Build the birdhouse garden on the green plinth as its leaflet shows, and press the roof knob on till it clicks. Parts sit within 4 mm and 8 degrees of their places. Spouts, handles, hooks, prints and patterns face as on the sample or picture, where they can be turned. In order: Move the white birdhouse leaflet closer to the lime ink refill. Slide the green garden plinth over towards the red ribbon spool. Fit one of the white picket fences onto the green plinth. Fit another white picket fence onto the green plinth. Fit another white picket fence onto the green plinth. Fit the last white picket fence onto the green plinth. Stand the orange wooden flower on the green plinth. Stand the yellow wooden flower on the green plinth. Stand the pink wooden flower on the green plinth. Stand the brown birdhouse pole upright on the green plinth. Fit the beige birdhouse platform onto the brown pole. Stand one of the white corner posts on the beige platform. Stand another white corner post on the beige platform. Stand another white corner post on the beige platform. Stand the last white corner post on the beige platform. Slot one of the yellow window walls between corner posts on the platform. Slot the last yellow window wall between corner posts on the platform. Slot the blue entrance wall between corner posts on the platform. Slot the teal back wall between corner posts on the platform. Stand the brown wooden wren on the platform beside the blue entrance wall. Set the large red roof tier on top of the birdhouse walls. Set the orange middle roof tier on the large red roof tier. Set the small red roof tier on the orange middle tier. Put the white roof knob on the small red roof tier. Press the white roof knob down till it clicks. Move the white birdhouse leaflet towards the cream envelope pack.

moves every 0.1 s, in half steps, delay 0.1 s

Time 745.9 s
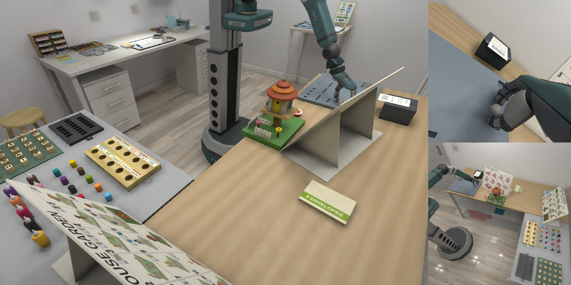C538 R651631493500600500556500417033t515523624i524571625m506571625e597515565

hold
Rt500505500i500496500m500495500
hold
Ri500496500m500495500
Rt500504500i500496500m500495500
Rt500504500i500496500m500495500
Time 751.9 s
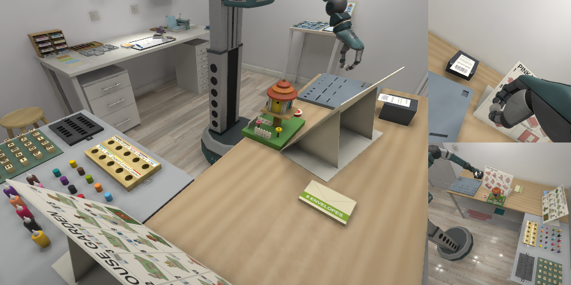C538 R633583482500600500547500412015t516531624i524561625m507560625e586470563

R410462452500516500500
R408468450500516502500
R408472450500516502500
R406478451500516502500
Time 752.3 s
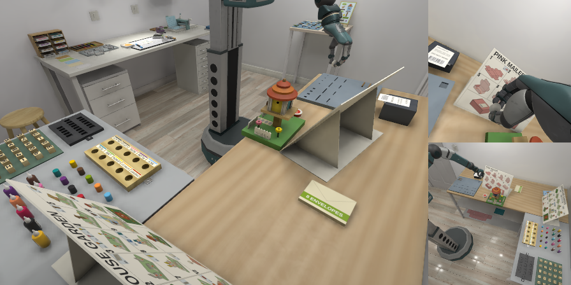C538 R614576472499600500536500407015t516531624i524561625m507560625e577466561

R405482449500516500500
R403486449500516500500
R403490449500516500500
R403494449500516502500
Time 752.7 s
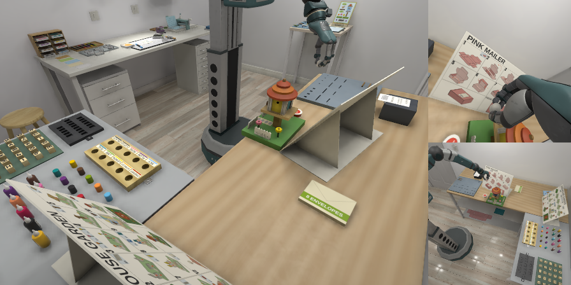C538 R594573462499600500524501403015t516531624i524561625m507560625e567467558

R403498449500514502500
R403500449498514500500m499495498
R406504453498514500500
R416506459500512500500
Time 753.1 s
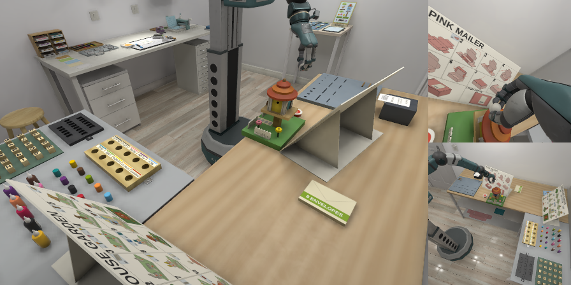C538 R574573451499600500514501401015t516531624i524561625m506560625e559473554

R429508466500510500500
R452510477498508500500
R471510488
R484508493
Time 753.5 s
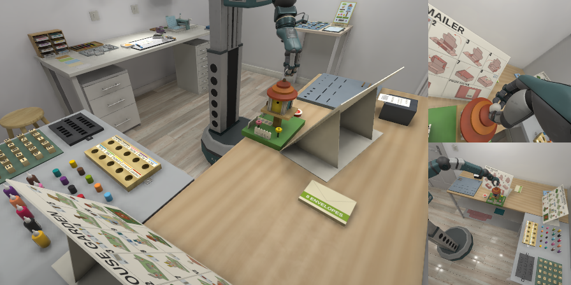C538 R564575446498600500508500400015t516531624i524561625m506560625e554479552

R491506498
R496502499
hold
hold
hold
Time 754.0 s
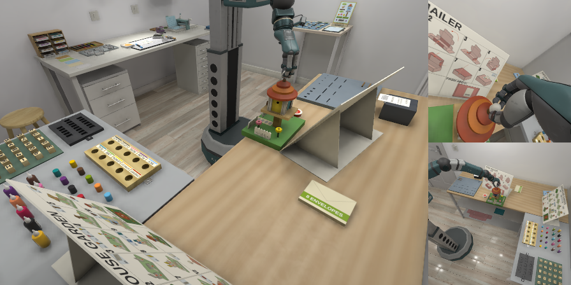C538 R563576446498600500508500400015t516531624i524561625m506560625e553480551

hold
R500504500500502500500
R500508502500502498500
R500508502
R500508500t499506499
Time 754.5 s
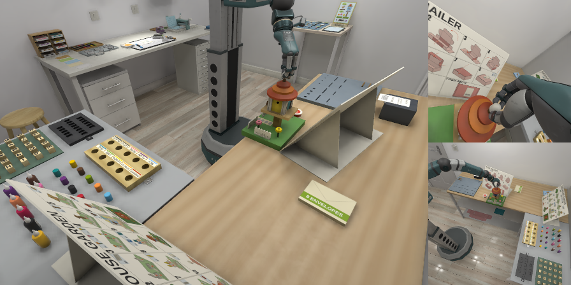C538 R563577446499600500507500400015t516531624i524561625m506560625e553481551

R500508500
R500508500
R500512502
R500514502
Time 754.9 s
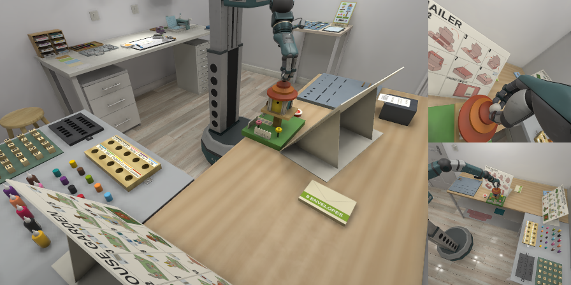C538 R563579446499600500507500400015t515531624i524561625m506560625e553482551

R500510500
hold
hold
hold
hold
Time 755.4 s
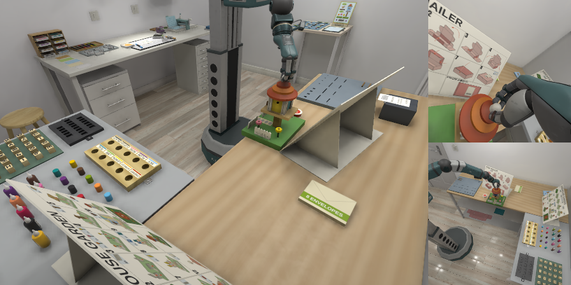C538 R563580446499600500507500400015t515531624i524561625m506560625e553483551

Rt500503499i500499500m500498499
R500502500t501500500i500499500m500500501
Rt500498500i500502500m500502500
Rt500496500i500505500m500504500
Rt500492500i500510500m500511499
Ri500508500m500509500
hold
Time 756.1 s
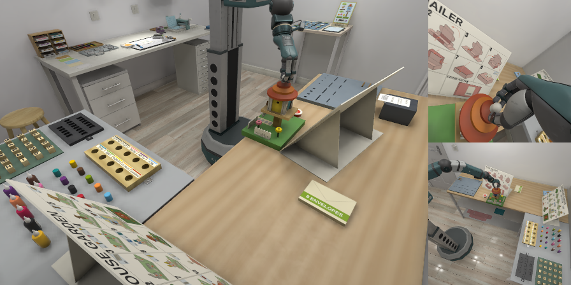C538 R563580446499600500507500400028t515525625i524568625m506567625e553483551

Rt500499500
R500496500t500508500i500497500m501495500
R500484500t500507500
R500470502500502498500t500506500
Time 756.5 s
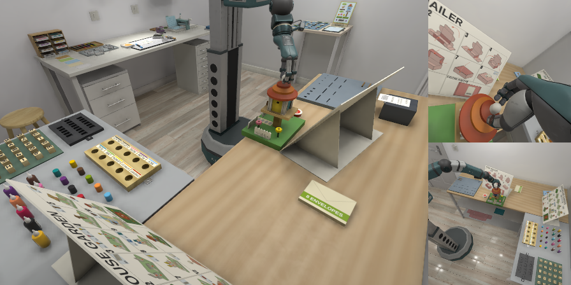C538 R563579446499600500507500400028t515526625i524569625m506568625e553482551

R500466502t500505500i500497501m500495500
R500470500502502498500t500504500i500497501m500495500
R502484500t500505500i500496500m500495500
Rt500505500i500494500m500495500
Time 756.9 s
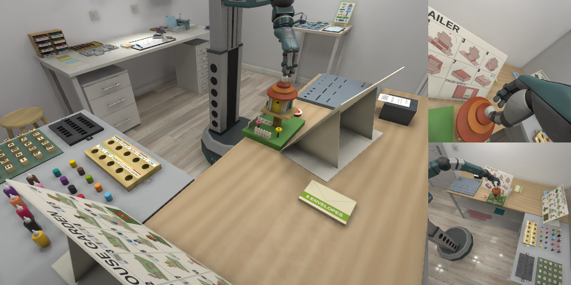C538 R563573446500600500505500400017t515532625i524566626m507562625e553478552

R500500500t500505500i500494500m500495500
Rt500505500i500494500m500495500
Rt500505500i500494500m500495500
Rt500505500i500494500m500495500
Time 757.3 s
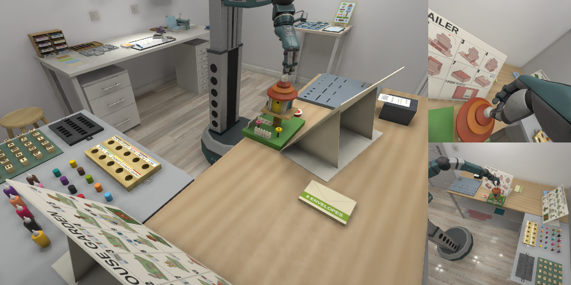C538 R563573446500600500505500400005t515538625i524559626m507556625e553478552

R500506500t500505500i500494500m500495500
R500514500t500502499i500497499m500499499
R502518502t500509497i499495498m499496498
R505516503t501517493i498492497m499492496
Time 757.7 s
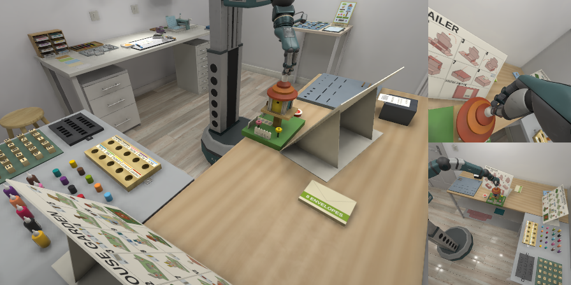C538 R563575446500600500505500400000t516542625i524553625m507552625e553479551

R505518505t501518493i498492497
R503522503t501514495i498494498m499495498
R503528503t500508497i499496498m500498499
R501536504t500506498i499497499m500499500
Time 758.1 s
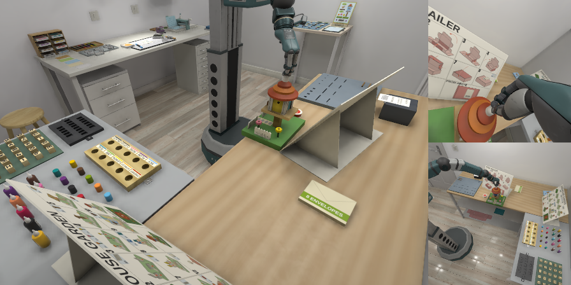C538 R564575446500600499505499400000t516544624i524553625m506549624e554480551

R501540506
R501544506t500506498
R501546506
R501544504
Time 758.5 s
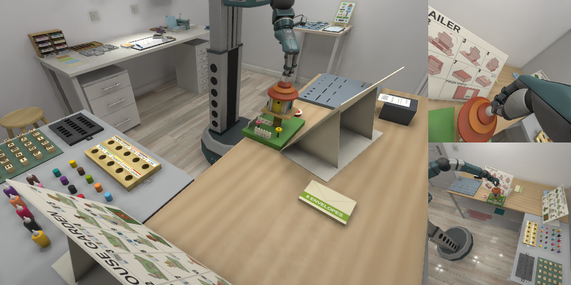C538 R564576446500600498505498400000t516543624i524553626m506549623e554480551

R501534504
R501522504
R500510502
R500498500
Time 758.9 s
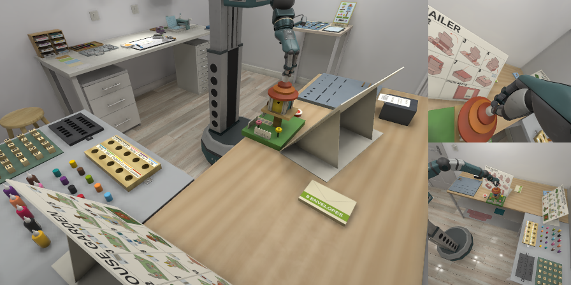C538 R564575446500600499505499400000t516544624i524553626m506549623e554479552

R500490500
R500484500
R500486500
R500492500t500508498
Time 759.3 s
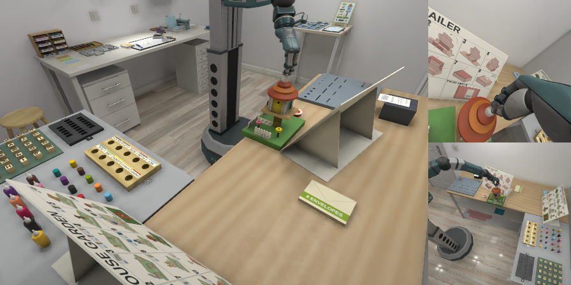C538 R564573446500600500505500400000t516544624i524552625m506550625e554478552

Rt500509497i499496498m500497498
Rt500510496
hold
Rt500502499i500501500m500502500
Rt499487501i501511501m500513501
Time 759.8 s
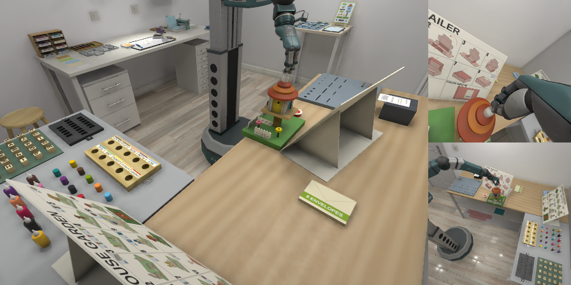C538 R564573446500600500505500400000t516545624i524553625m507551625e554478552

Rt499478501i500516501m500516501
Rt499478501i500516500m500518501
Rt500486500
hold
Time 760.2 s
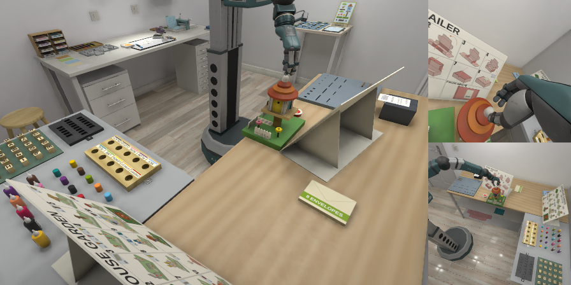C538 R564573446500600500505500400032t515523625i524570626m507570626e554478552

Ri500502500
hold
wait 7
R500510500
R500518498
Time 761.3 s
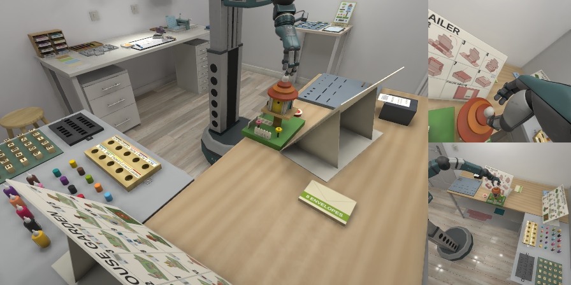C538 R564573446500600500505500400035t515522625i524572626m507572626e554478552

R500524498
R500524498
R500522498
R500518498
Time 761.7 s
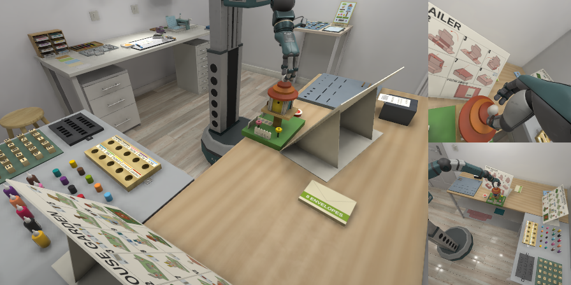C538 R564578446500600500505500400035t515522625i524572626m507572626e554482551

R500512500
hold
hold
Rt500506500i500494500m500494500
hold
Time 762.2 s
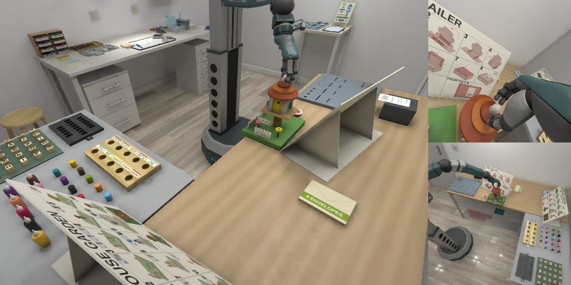C538 R564580446500600500505500400034t515522625i524571626m507571626e554483551

Rt500506500i500494500m500494500
Rt500505500i500494500m500494500
Rt500505500i500494500m500494500
Ri500494500m500494500
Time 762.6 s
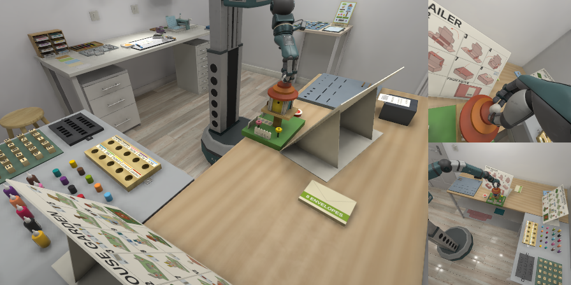C538 R564580446500600500505500400018t515529625i524562626m507563626e554483551

Rt500499500i500494500m500494500
Rm500499499
Rt500506498i499498499m499498498
Rt501511497m499498498
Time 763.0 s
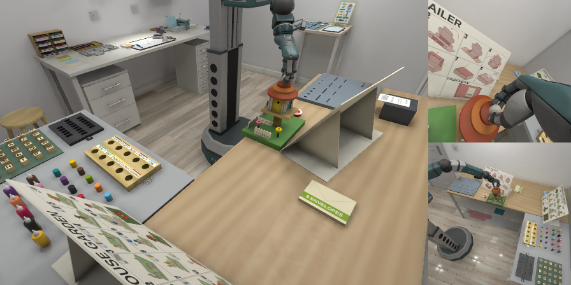C538 R564580446500600500505500400016t515528625i524558626m507560625e554483551

Ri499499499
Rt501509498m500497499
Rt501507499i499496499
hold
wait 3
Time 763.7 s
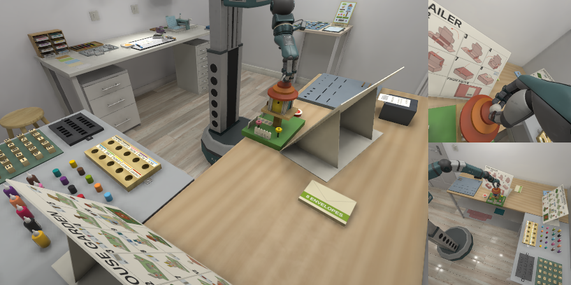C538 R564580446500600500505500400015t515530625i524559626m506560625e554483551

R500496500
R500494500
R500494500
hold
hold
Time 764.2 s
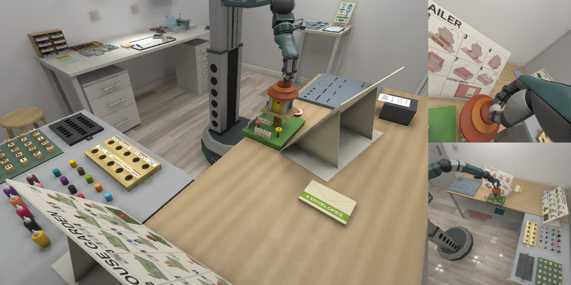C538 R564579446500600500505500400015t515530625i524560626m506560625e554483551

hold
hold
R500502500t500508498
R500506500
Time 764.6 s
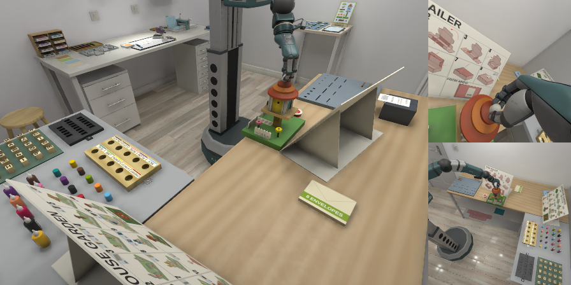C538 R564579446500600500505500400015t515530625i524560626m506560625e554483551

hold
hold
hold
Rt500504499i500498499m500498499
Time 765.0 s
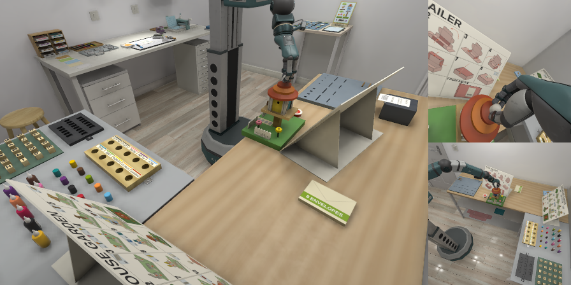C538 R564580446500600500505500400017t515529625i524560626m506561626e554483551

Rt500499500i500499500m500499500
Rt500498500i500502500m500502500
Rt500496500i500505500m500505500
Rt500491500i500513500m500511500
Ri500511500
Rt500496500i500506500m500506500
hold
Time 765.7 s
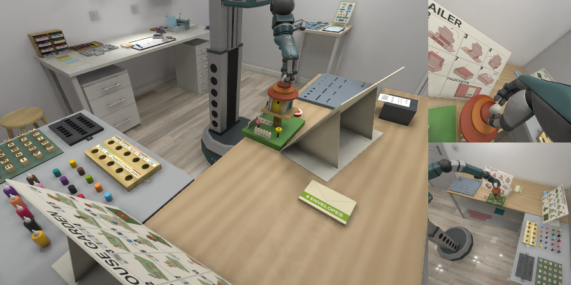C538 R564580446500600500505500400034t515522625i524571626m506571625e554483551

Rt500501500
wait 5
R500482502
R501466504
R499460523
R498468547
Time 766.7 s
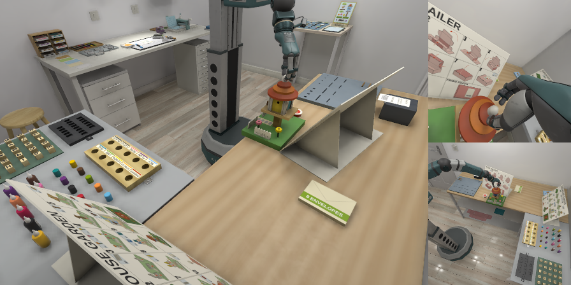C538 R564575446500600500505500400034t515522625i524571626m506571625e554477552

R496480575
R495494591
R495500599
R494502597
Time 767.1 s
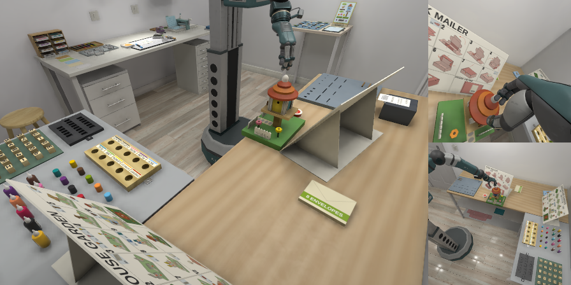C538 R563572462500600500505500400034t515522625i524571626m506571625e553460559

R496502587
R495502573
R496502550
R498502531
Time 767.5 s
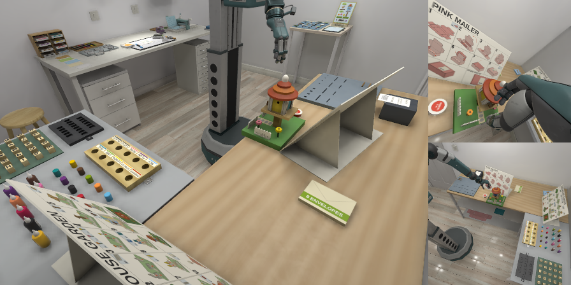C538 R562572480500600500505500400034t515522625i524571626m506571625e553451565

R499500516
R500500508
hold
R500500502
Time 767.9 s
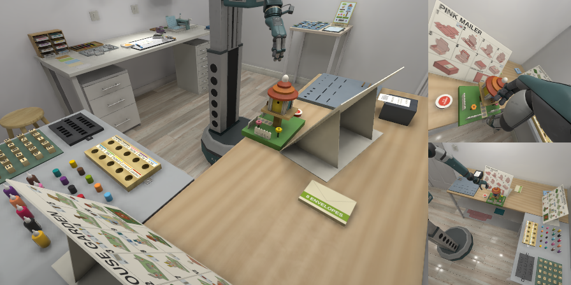C538 R562572483500600500505500400034t515522625i524571626m506571625e553450565

hold
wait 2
R516492497504500499500t500502500i500499500m500499500
R534482495507500496500
R552472495513500495500
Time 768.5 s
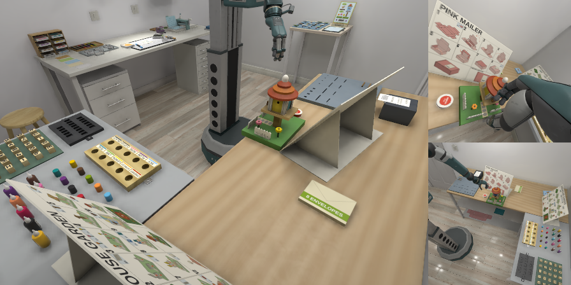C538 R564571483501600502506502400033t515523625i524571626m506571625e554449566

R566466494519500494500m500499500
R578460493522500495500
R589460493523502495500
R595464494525502495500
